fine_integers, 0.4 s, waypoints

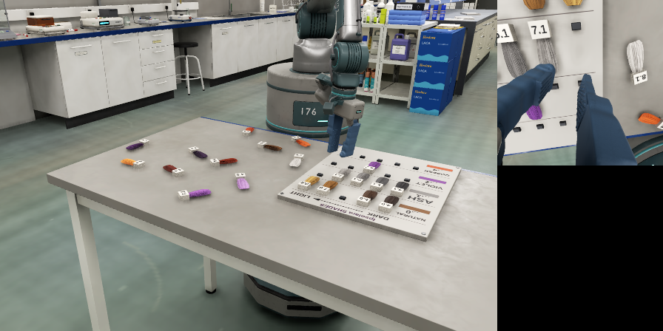R 519 27 70, -5 -7 -100, -79 -61 8, 35. Base. Camera 1616 -144 478, -92 -6 -39, -6 100 0
51930,2744,6964,27440,-13528,-215,3479,0,0,0

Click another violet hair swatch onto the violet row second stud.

48636,-7915,6997,23183,-20028,-606,3479,67,35,-3
